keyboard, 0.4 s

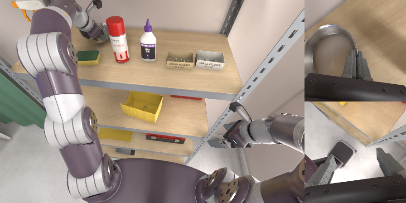R 265 521 218, -25 92 31, 78 0 63, 94. L -234 366 653, 22 78 59, 63 35 -69, 6. Camera 837, 0 81 59, 100 0 0

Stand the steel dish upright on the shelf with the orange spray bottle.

L> f9 w1 x6
